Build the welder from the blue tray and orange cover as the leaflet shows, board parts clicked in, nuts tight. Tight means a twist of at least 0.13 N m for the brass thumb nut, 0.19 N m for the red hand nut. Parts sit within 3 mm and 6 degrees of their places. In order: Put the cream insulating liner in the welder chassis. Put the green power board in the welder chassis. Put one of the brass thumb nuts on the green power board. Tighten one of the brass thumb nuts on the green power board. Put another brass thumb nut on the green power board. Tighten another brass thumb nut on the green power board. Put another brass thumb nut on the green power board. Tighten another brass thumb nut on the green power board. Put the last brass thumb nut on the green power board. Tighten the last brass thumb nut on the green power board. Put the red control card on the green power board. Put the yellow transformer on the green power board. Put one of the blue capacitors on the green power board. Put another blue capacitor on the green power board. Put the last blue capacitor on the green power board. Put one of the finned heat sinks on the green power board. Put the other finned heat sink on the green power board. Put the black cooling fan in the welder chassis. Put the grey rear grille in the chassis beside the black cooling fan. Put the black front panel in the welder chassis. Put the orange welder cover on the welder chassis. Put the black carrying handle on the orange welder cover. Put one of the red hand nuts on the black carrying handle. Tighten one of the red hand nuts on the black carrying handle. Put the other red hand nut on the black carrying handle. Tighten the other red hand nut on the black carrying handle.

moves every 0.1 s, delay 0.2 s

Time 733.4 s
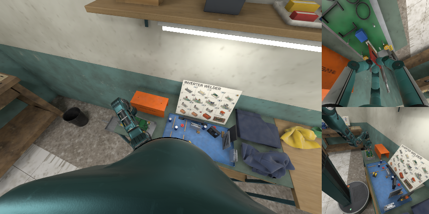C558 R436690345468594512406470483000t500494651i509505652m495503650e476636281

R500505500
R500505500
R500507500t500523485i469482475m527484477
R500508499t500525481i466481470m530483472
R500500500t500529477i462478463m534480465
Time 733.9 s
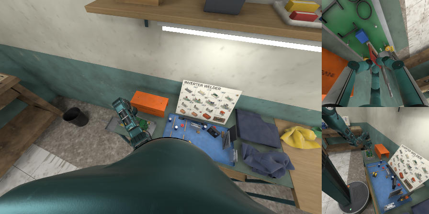C558 R436693346467594511406469483000t500494651i509505652m495503650e476636282

hold
hold
hold
hold
hold
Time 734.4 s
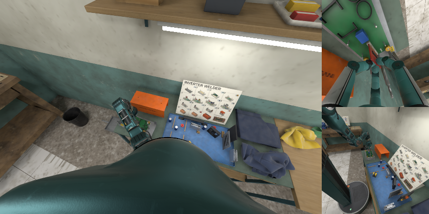C558 R436693345467594510406469483000t500494651i509505651m495503650e476636282

R501501499t500527480i464479467m532481469
Rt500522485i470483475m527484477
Rt500521486i471483477m525485479
R502502500t500524483i468482472m529483474
R501502501t500527480i465480468m532482470
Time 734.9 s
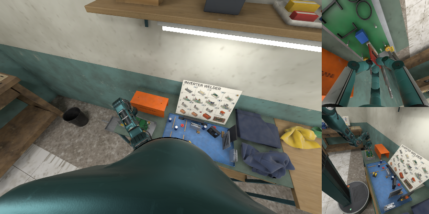C558 R436693345467594511406469483000t500494651i509505652m495503650e476636282

Rt500529477i462478463m534480465
R500501500
R499501500
hold
R499501499
R500501498
